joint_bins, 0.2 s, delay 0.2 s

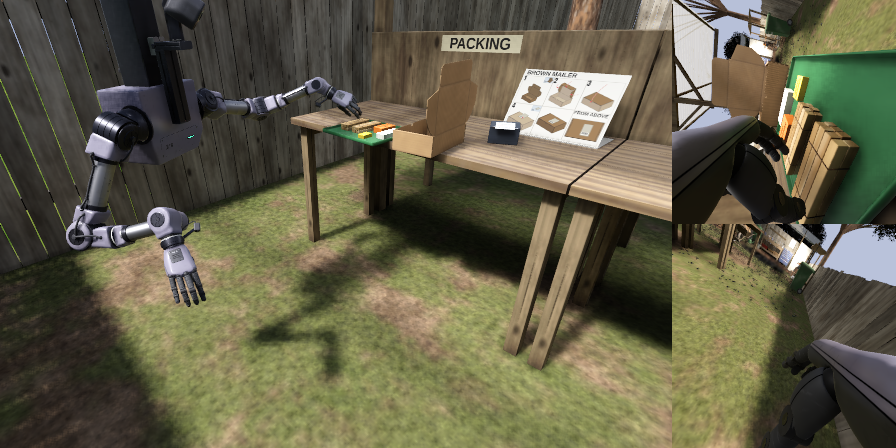R joints -21 26 129 -8 -81 58, 360 -410 649, 7 0 -100, 74 -68 5, 96, tips 15 -12 123, 26 105 124, 5 106 125, -16 106 122, -40 102 103. L joints 27 71 76 77 -54 -64, 551 732 920, 46 50 -74, -80 58 -11, 58, tips 15 -10 124, 24 -84 125, 5 -84 125, -11 -40 66, -27 -38 59. Torso joints 232. Base. Camera 1036 -1113 1332, -27 83 -48, 96 29 -3

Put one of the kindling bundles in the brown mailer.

128 128 128 128 128 128 255 128 128 128 128 128 128 128 128 128 128 128 128 128 128 128 130 125 125 126 128 125 185 128 128 128 128 128 128 128 128 128 128 128 128 128 128 128 128 128 128 128
